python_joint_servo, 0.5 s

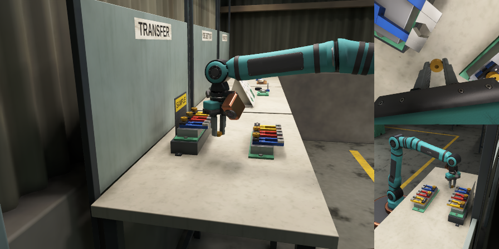R joints 31 7 92 1 82 -148, 630 -346 86, 0 1 -100, -89 -45 -1, 26. Base. Camera 869 699 406, -11 -96 -26, -99 12 -2
arm.servo_j([0.549, 0.115, 1.597, 0.009, 1.427, -2.587])
arm.gripper.move(0.026)
base.move(0.000, 0.000, 0.000)

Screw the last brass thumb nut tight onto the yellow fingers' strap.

arm.servo_j([0.790, 0.052, 1.640, -0.001, 1.454, -2.792])
arm.gripper.move(0.001)
